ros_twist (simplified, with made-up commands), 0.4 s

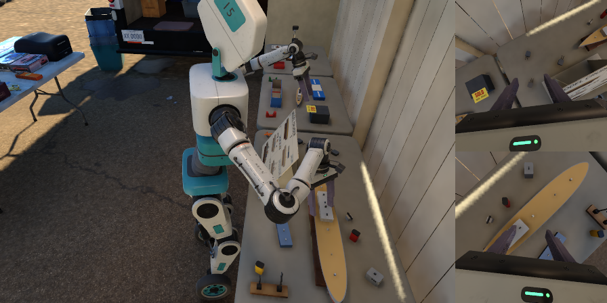R 405 -348 156, 12 -28 -95, -92 -39 0, 80. L 540 264 319, 33 -24 -91, -58 -82 0, 70. Base. Camera -48 -1061 1016, 10 79 -61, 99 -12 0

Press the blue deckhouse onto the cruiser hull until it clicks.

right_twist: {linear: {x: -0.157, y: 0.056, z: -0.092}, angular: {x: 0.10, y: 0.03, z: -0.69}}
right_gripper: {position: 0.080}
left_twist: {linear: {x: 0.000, y: 0.000, z: 0.000}, angular: {x: 0.00, y: 0.00, z: 0.00}}
left_gripper: {position: 0.070}
cmd_vel: {linear: {x: 0.000, y: 0.000}, angular: {z: 0.000}}
